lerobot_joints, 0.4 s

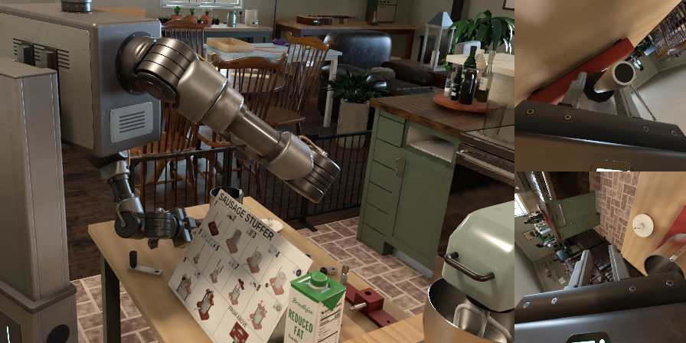R joints 43 41 -73 127 2 -85 -15, 545 -190 320, 82 0 -58, -58 0 -82, 29. L joints 34 -11 -140 54 71 -83 20, 438 -25 56, 90 9 -44, 27 65 71, 45. Torso joints 928. Base. Camera -721 -1045 852, 77 53 -36, 59 -80 7
{"right_j1.pos": 43.2, "right_j2.pos": 41.1, "right_j3.pos": -73.0, "right_j4.pos": 127.0, "right_j5.pos": 2.4, "right_j6.pos": -84.6, "right_j7.pos": -15.2, "right_grip.pos": 26, "left_j1.pos": 34.0, "left_j2.pos": -11.4, "left_j3.pos": -139.7, "left_j4.pos": 53.9, "left_j5.pos": 71.1, "left_j6.pos": -82.6, "left_j7.pos": 20.3, "left_grip.pos": 41, "t1.pos": 927.8, "forward.pos": 0.0, "left.pos": 0.0, "turn_left.pos": 0.0}

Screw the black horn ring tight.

{"right_j1.pos": 43.2, "right_j2.pos": 41.1, "right_j3.pos": -73.0, "right_j4.pos": 127.0, "right_j5.pos": 2.4, "right_j6.pos": -84.6, "right_j7.pos": -15.3, "right_grip.pos": 26, "left_j1.pos": 34.1, "left_j2.pos": -10.6, "left_j3.pos": -138.7, "left_j4.pos": 55.2, "left_j5.pos": 71.3, "left_j6.pos": -81.3, "left_j7.pos": 21.2, "left_grip.pos": 54, "t1.pos": 927.9, "forward.pos": 0.1, "left.pos": 0.0, "turn_left.pos": 0.0}
